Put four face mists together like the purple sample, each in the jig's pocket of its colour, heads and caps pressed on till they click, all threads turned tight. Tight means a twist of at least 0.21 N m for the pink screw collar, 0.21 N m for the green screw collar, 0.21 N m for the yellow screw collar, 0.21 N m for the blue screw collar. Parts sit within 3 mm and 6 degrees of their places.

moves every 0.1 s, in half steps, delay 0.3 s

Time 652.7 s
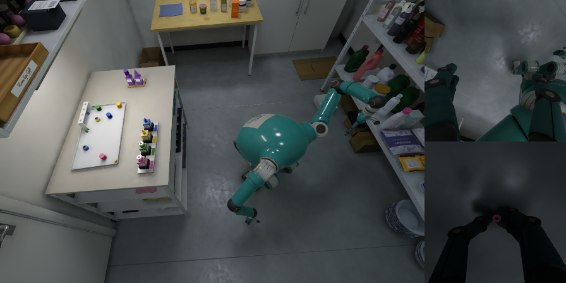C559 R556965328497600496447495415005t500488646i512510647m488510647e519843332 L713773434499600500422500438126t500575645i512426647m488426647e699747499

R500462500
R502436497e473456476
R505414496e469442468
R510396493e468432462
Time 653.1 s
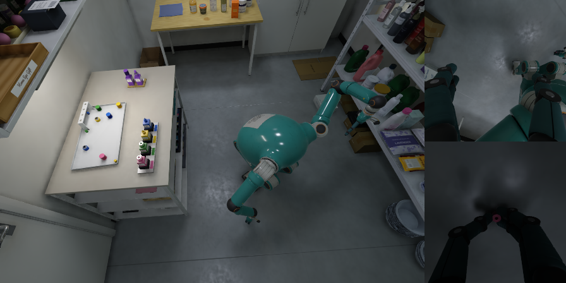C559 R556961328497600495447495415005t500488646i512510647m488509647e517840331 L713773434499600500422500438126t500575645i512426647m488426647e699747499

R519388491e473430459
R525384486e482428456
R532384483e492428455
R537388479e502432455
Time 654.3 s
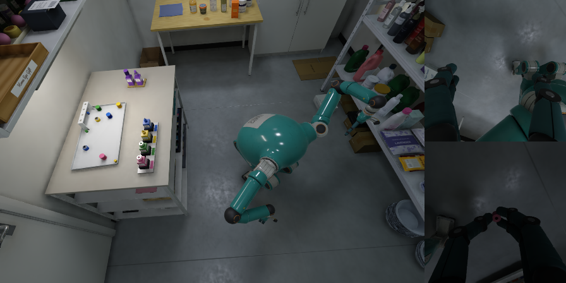C559 R576891317497600495447494415005t500488646i512510647m488509647e514797305 L713773434499600500422500438126t500575645i512426647m488426647e699747499

R526440487e489530512
R523450489e479582527
R522452486e487614532
R527434482e512594514
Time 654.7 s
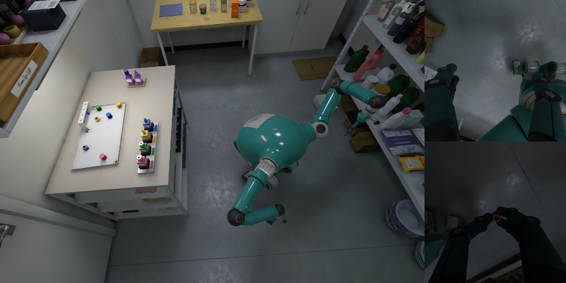C559 R585871313497600495448494415005t500488646i512510647m488509647e516791303 L713773434499600500422500438126t500575645i512426647m488426647e699747499

R537410479e540508472
R545396475e552434444
R546392474e554420445
R545394475e560452457
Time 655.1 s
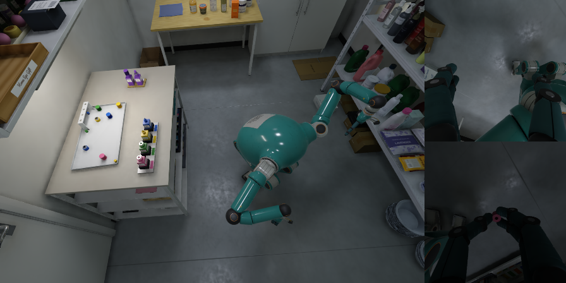C559 R590857310497600495447495415005t500488646i512510647m488509647e518806304 L713773434499600500422500438126t500575645i512426647m488426647e699747499

R545392475
R546396476500498500500e565470463
R542402478e559450468
R536418481e548450478
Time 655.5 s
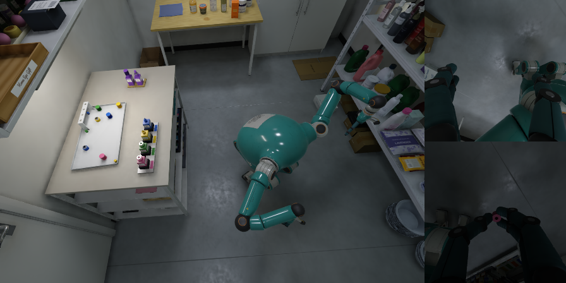C559 R600833305497600495447494415005t500488646i512510647m488509647e531794294 L713773434499600500422500438126t500575645i512426647m488426647e699747499

R525440486e534460487
R516466492e517478493
hold
hold
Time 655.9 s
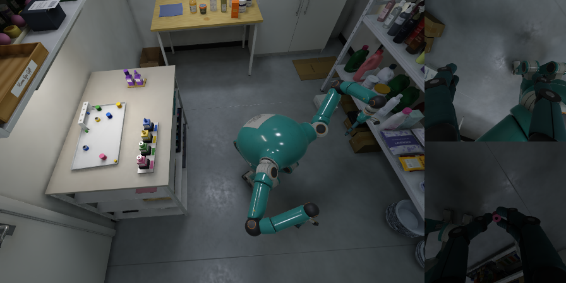C559 R608815301497600495448494415005t500488646i512510647m488509647e541784288 L713773434499600500422500438126t500575645i512426647m488426647e699747499

R500500500
R500498500 L500498500
R500492500e499492502 L500492500e499492502
R500484500e498484503 L499486502e500486503
R500478500e499478504 L499478502e503480502
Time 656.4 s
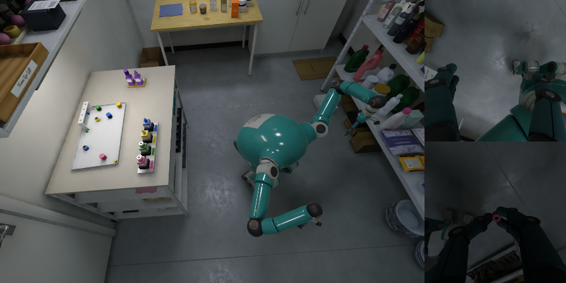C559 R608814300497600495448494415005t500488646i512510647m488509647e542783288 L713773434499600500422500438126t500575645i512426647m488426647e699747499

R500474500e498474506 L499472502e505474503
R500468500e497468508 L500466500e505464503
R499460502e497460508 L500462500e502458504
R499454502e499458509 L500456500e503456502
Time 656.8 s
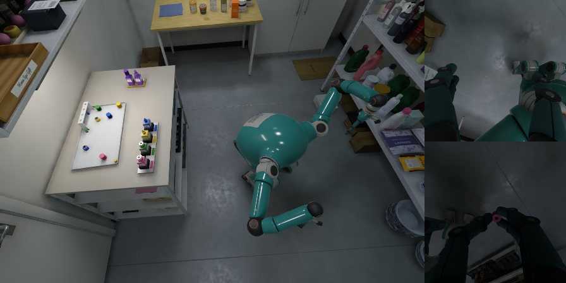C559 R608810300497600495448494415005t500488646i512510647m488509647e542778289 L713769434499600500422500438126t500575645i512426647m488426647e699743499

R500448500498500499500e500456507 L499450502498500499500e506456502
R500450500e499454509 L499448502e505454503
R500454500e499454509 L500454500e503452502
R500460500e497456508 L501460498e503452502
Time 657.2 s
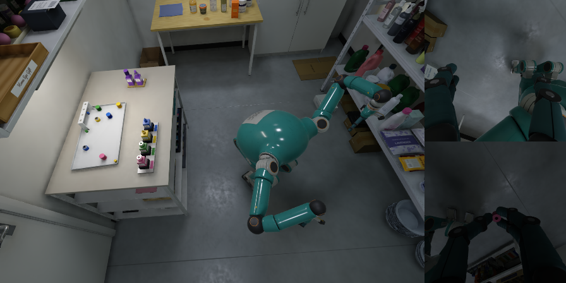C559 R608800301497600495448494415005t500488646i512510647m488509647e542769291 L713759434499600500422500438126t500575645i512426647m488426647e700733500

R500460500e497456508 L500458500e502454504
R500458500e499456509 L500458500e502454504
R500458500e499456509 L500458500e502454504
R500458500e497454508 L500458500e500452503
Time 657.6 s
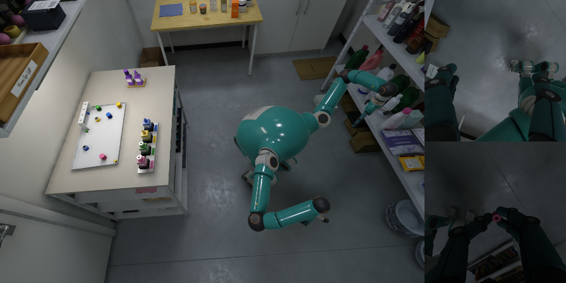C559 R608790301497600494448494415005t500488646i512510647m488509647e541759293 L713749434500600500422500438126t500575645i512426647m488426647e701723500

R500460500e497458508 L500462500e500456503
R500460500e500458507 L500460500e504458501
R500460500e498458506 L500460500e503456502
R501458498e500456507 L498458499e502454501
